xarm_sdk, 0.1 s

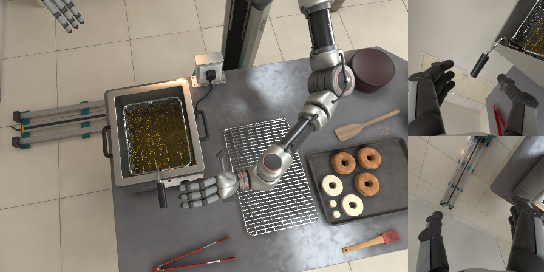R 638 -204 344, 0 0 -100, 0 100 0, 126, tips 0 -75 145, 23 74 147, 0 74 147, -23 74 147. L 765 444 241, 80 -60 0, -24 -31 -92, 83, tips 0 51 145, 23 -49 147, 0 -49 147, -23 -49 147. Base. Camera 806 549 1027, -24 -21 -95, -68 74 0
right.set_servo_cartesian([638.1, -203.8, 343.8, 180.0, 0.0, -180.0])
right.set_gripper_position(850)
right.move_thumb(0.0, -75.3, 145.1)
right.move_index(23.0, 73.6, 146.7)
right.move_middle(0.0, 73.6, 146.7)
right.move_ring(-23.0, 73.6, 146.7)
left.set_servo_cartesian([764.6, 444.5, 240.9, -90.1, -23.1, -126.9])
left.set_gripper_position(558)
left.move_thumb(0.0, 51.1, 145.4)
left.move_index(23.0, -49.3, 146.7)
left.move_middle(0.0, -49.3, 146.7)
left.move_ring(-23.0, -49.3, 146.7)
base.move(0.0, 0.0, 0.0)

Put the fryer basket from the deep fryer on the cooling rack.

right.set_servo_cartesian([638.2, -203.7, 343.7, 180.0, 0.0, -180.0])
left.set_servo_cartesian([769.7, 437.6, 235.4, -89.8, -22.9, -126.7])
left.set_gripper_position(507)
left.move_thumb(0.0, 46.1, 145.4)
left.move_index(23.0, -45.3, 146.7)
left.move_middle(0.0, -45.3, 146.7)
left.move_ring(-23.0, -45.3, 146.7)
base.move(0.2, -0.1, 0.0)
